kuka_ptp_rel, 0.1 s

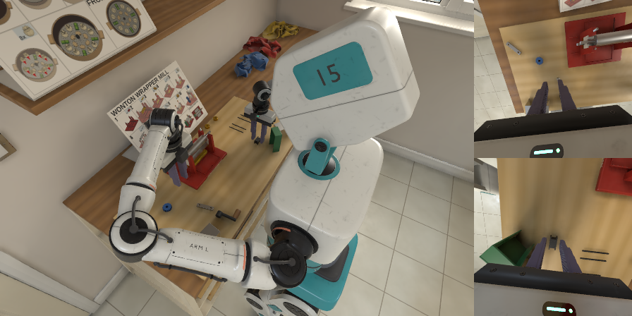R joints 114 69 -122 118 -87 77 138, 387 -323 899, 0 0 -100, 100 -3 0, 34. L joints 110 28 -93 93 -73 95 -115, 459 108 1049, 0 0 -100, 0 -100 0, 26. Torso joints 354. Base. Camera 32 453 1773, 33 -55 -77, -86 -52 0

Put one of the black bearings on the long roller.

R: GRIP(9.4)
